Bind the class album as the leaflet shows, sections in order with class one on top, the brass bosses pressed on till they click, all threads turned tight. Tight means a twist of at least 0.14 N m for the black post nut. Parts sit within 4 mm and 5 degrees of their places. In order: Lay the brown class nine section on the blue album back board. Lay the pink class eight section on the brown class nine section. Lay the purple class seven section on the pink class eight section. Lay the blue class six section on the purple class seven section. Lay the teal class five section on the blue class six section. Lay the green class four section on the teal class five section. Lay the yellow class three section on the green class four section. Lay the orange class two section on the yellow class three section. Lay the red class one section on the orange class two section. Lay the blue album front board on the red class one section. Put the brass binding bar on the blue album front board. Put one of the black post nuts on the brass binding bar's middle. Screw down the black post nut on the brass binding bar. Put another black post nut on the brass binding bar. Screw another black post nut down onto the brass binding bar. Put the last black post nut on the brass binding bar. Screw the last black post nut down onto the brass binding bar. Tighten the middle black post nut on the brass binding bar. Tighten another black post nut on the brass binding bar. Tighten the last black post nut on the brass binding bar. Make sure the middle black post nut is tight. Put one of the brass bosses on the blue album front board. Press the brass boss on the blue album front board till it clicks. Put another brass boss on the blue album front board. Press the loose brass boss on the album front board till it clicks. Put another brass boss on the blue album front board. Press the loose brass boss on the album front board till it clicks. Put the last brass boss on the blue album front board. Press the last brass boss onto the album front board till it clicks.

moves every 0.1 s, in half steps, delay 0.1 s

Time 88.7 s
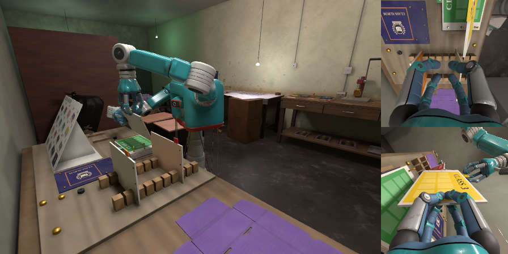C518 R414557485565500424428467439004t500493623i508500623m500509623r491500623e410565591 L439536429501600500507500600024t500519623i519500623m500481623r481500623e506503418

R490516515544500445500e491498516 L503516402499500502500
R490520515544502445500 L503516402
R490530515548502446500 L504516400
R493540517549502449500 L502516404
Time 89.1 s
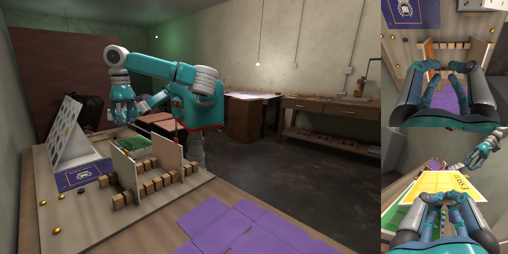C518 R411561488564499423425519437004t500493623i508500623m500509623r491500623e408565594 L440540408500600500507500600024t500519623i519500623m500481623r481500623e509506417

R493544517547502454500t500524482i468500471m499465470 L504520411
R494542515543502459500 L503524424
R497534512533502466500 L503528451497500501500
R499522508522500477500 L502530479
